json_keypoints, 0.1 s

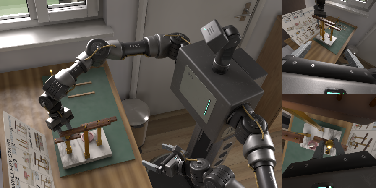R 654 -198 186, -14 41 -90, 95 31 0, 33. L 416 141 357, 33 -83 -46, -94 -30 -13, 110. Base. Camera 886 645 1503, -38 -53 -76, -87 49 9
{"right": {"points": [670.3, -247.2, 294.3, 629.1, -206.3, 186.1, 679.1, -190.2, 185.9]}, "left": {"points": [376.8, 239.9, 411.7, 354.7, 121.1, 348.3, 477.5, 160.5, 364.9]}, "base": [0.0, 0.0, 0.000]}

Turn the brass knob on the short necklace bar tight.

{"right": {"points": [676.5, -244.6, 296.2, 639.1, -205.0, 187.9, 670.6, -190.7, 187.7]}, "left": {"points": [376.4, 239.8, 411.9, 354.2, 121.0, 348.5, 477.0, 160.3, 365.1]}}
